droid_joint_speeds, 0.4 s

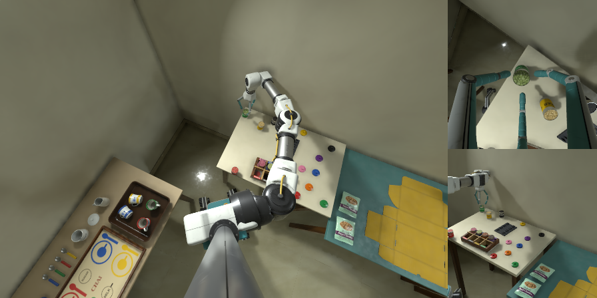R joints 77 36 -87 38 -93 78 -52, 690 -363 86, -1 0 -100, -59 -81 1, 61, tips 0 -37 199, 32 19 199, -32 19 199. Torso joints 443. Base. Camera 37 -23 1142, 35 -9 -93, -25 -97 0

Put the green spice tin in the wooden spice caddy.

[-0.02, -0.03, 0.00, -0.05, 0.00, -0.02, -0.02, 0.68, 0.000, 0.009, 0.000, -0.011, -0.006, 0.000, 0.008, -0.005, 0.000, 0.000, 0.000, 0.000, 0.000]
